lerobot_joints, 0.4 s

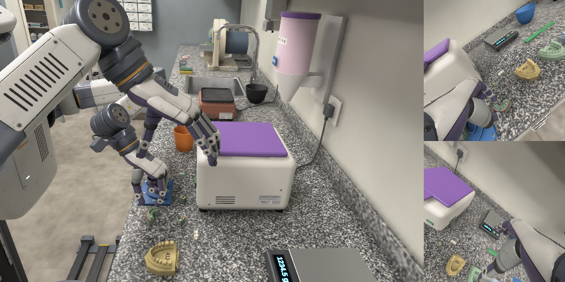R joints 123 53 -80 105 -91 97 -129, 504 -234 285, 0 0 -100, 100 0 0, 96, tips 15 -12 123, 21 106 124, 4 106 125, -13 107 122, -28 104 102. L joints 98 17 -89 122 61 -84 101, 426 -74 50, -4 -17 -99, -98 18 1, 14, tips 15 -27 125, 15 -67 126, 7 -44 73, -10 -40 66, -22 -39 59. Torso joints 597. Camera 527 -660 529, 7 89 -46, 100 -6 5
{"right_j1.pos": 123.1, "right_j2.pos": 53.1, "right_j3.pos": -80.1, "right_j4.pos": 104.8, "right_j5.pos": -90.5, "right_j6.pos": 97.1, "right_j7.pos": -128.5, "right_grip.pos": 100, "right_thumb_x.pos": 14.9, "right_thumb_y.pos": -12.0, "right_thumb_z.pos": 123.1, "right_index_x.pos": 21.1, "right_index_y.pos": 105.6, "right_index_z.pos": 124.2, "right_middle_x.pos": 3.9, "right_middle_y.pos": 106.3, "right_middle_z.pos": 125.3, "right_ring_x.pos": -12.6, "right_ring_y.pos": 106.7, "right_ring_z.pos": 121.6, "right_little_x.pos": -28.1, "right_little_y.pos": 104.4, "right_little_z.pos": 102.2, "left_j1.pos": 98.3, "left_j2.pos": 17.1, "left_j3.pos": -89.2, "left_j4.pos": 122.3, "left_j5.pos": 60.9, "left_j6.pos": -83.8, "left_j7.pos": 100.7, "left_grip.pos": 14, "left_thumb_x.pos": 14.9, "left_thumb_y.pos": -27.0, "left_thumb_z.pos": 124.9, "left_index_x.pos": 14.9, "left_index_y.pos": -67.2, "left_index_z.pos": 125.5, "left_middle_x.pos": 6.7, "left_middle_y.pos": -43.9, "left_middle_z.pos": 73.5, "left_ring_x.pos": -10.2, "left_ring_y.pos": -40.2, "left_ring_z.pos": 65.7, "left_little_x.pos": -21.8, "left_little_y.pos": -39.3, "left_little_z.pos": 59.1, "t1.pos": 596.9}

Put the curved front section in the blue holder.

{"right_j1.pos": 123.1, "right_j2.pos": 53.1, "right_j3.pos": -80.1, "right_j4.pos": 104.8, "right_j5.pos": -90.5, "right_j6.pos": 97.1, "right_j7.pos": -128.6, "right_grip.pos": 100, "right_thumb_x.pos": 14.9, "right_thumb_y.pos": -12.0, "right_thumb_z.pos": 123.1, "right_index_x.pos": 21.1, "right_index_y.pos": 105.6, "right_index_z.pos": 124.2, "right_middle_x.pos": 3.9, "right_middle_y.pos": 106.3, "right_middle_z.pos": 125.3, "right_ring_x.pos": -12.6, "right_ring_y.pos": 106.7, "right_ring_z.pos": 121.6, "right_little_x.pos": -28.1, "right_little_y.pos": 104.3, "right_little_z.pos": 102.2, "left_j1.pos": 97.0, "left_j2.pos": 16.7, "left_j3.pos": -90.5, "left_j4.pos": 122.3, "left_j5.pos": 58.8, "left_j6.pos": -83.1, "left_j7.pos": 101.0, "left_grip.pos": 14, "left_thumb_x.pos": 15.1, "left_thumb_y.pos": -27.0, "left_thumb_z.pos": 124.9, "left_index_x.pos": 14.8, "left_index_y.pos": -67.0, "left_index_z.pos": 125.5, "left_middle_x.pos": 6.6, "left_middle_y.pos": -44.0, "left_middle_z.pos": 73.7, "left_ring_x.pos": -10.3, "left_ring_y.pos": -40.3, "left_ring_z.pos": 65.4, "left_little_x.pos": -21.5, "left_little_y.pos": -39.3, "left_little_z.pos": 59.2, "t1.pos": 596.8}
